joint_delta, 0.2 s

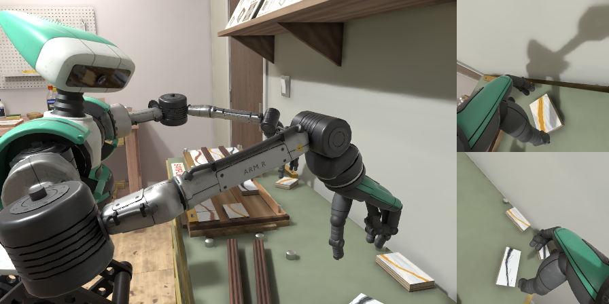R joints 109 80 -85 93 94 -67 -3, 550 -417 171, 0 0 -100, 96 27 0, 65, tips 15 7 124, 24 87 125, 6 87 125, -10 41 66, -21 39 60. L joints 108 32 -104 65 63 -77 82, 701 266 72, 0 0 -100, -72 -70 -1, 84, tips 15 3 124, 24 -97 125, 7 -96 125, -10 -41 66, -22 -39 60. Torso joints 203. Base. Camera 242 -888 463, 20 95 -25, 98 -21 -2

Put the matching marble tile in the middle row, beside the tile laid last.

R500500501498504499494501t500500500i500500500m500500500r500500500l500500500 L500500500500500500500501t500500500i500500500m500500500r500500500l500500500 B500500500
